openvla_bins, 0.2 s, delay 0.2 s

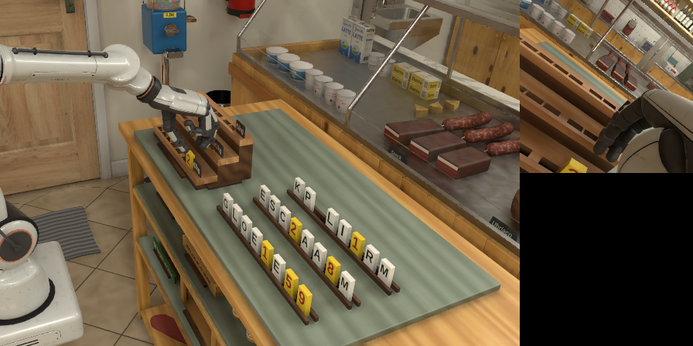R -173 -75 1403, 11 82 56, 89 -33 31, 25, tips 21 44 177, 34 89 178, 8 91 178, -14 57 90, -31 56 81. Base. Camera 784, 6 -86 -51

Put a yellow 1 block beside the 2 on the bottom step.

146 147 103 129 126 127 47 128 128 128 128 128 128 128 128 128 128 128 129 128 128 128 128 128 128
